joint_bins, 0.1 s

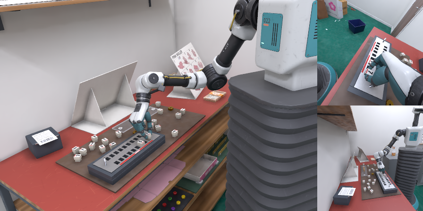R joints 5 30 99 58 -79 -25, 416 -289 74, -20 18 -96, 82 57 -6, 6, tips 15 32 124, 15 61 125, 7 45 63, -10 42 56, -22 42 51. Torso joints 444. Base. Camera 656 676 637, -27 -88 -40, -94 33 -7

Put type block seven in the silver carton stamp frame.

128 127 127 128 129 127 0 128 128 128 128 128 128 128 128 128 128 128 128 128 128 128 128 128 128 128
